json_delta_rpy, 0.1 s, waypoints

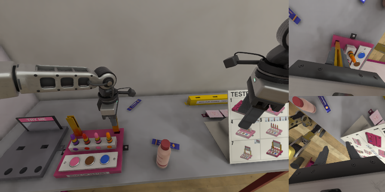R 320 -310 252, 0 0 -100, 79 -62 0, 56. L 481 76 101, 0 0 -100, -100 5 0, 14. Base. Camera 126 -10 493, 79 -9 -60, -12 -99 0

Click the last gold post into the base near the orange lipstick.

{"right": {"position": {"x": -0.7, "y": -0.3, "z": -0.5}, "rotation": {"roll": 0.1, "pitch": -0.1, "yaw": -0.3}}, "left": {"position": {"x": -0.2, "y": 0.1, "z": -2.8}, "rotation": {"roll": 0.2, "pitch": 0.1, "yaw": -0.1}, "grip": 0.00}, "base": {"forward": -0.6, "left": -0.1, "turn_left": 0.0}}
